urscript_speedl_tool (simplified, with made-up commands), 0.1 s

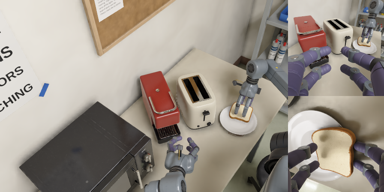R 439 1262 957, -15 96 -24, 50 28 82, 78, tips 22 -49 176, 22 48 176, -22 49 176, -22 -49 176. L 75 1030 610, 22 41 89, 97 0 -24, 20, tips 22 19 176, 22 -20 176, -22 -20 176, -22 20 176. Camera 1301, -7 75 65, 100 9 0

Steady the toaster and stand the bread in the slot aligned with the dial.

right: speedl(in_tool([0.000, 0.012, -0.005, 0.09, 0.03, -0.01]), a=5)
right: rq_move(138)
right: set_thumb([0.000, 0.022, 0.000])
right: set_index([0.000, -0.019, 0.000])
right: set_middle([0.000, -0.020, 0.000])
right: set_ring([0.000, 0.019, 0.000])
left: speedl(in_tool([0.000, 0.000, 0.000, 0.00, 0.00, 0.00]), a=5)
left: rq_move(221)
left: set_thumb([0.000, 0.000, 0.000])
left: set_index([0.000, 0.000, 0.000])
left: set_middle([0.000, 0.000, 0.000])
left: set_ring([0.000, 0.000, 0.000])
